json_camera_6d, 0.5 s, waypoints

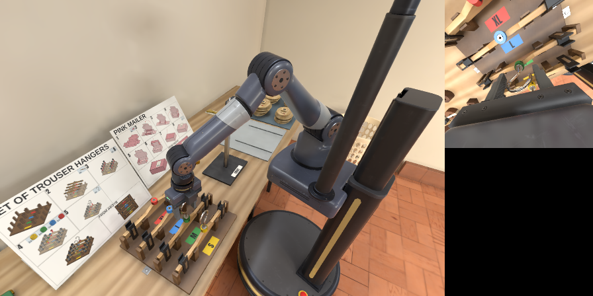R -126 212 756, -4 80 60, 69 -41 60, 59. Base. Camera 776, 4 -80 -60
{"arm": {"position": [-0.126, 0.212, 0.756], "rotation": [-0.725, -0.439, 0.531, 0.687, -0.413, 0.597], "gripper": 0.059}, "base": [0.000, 0.000, 0.000]}

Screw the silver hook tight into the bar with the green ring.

{"arm": {"position": [-0.125, 0.211, 0.756], "rotation": [-0.993, 0.028, -0.117, -0.111, -0.596, 0.796], "gripper": 0.038}, "base": [0.000, 0.000, 0.000]}
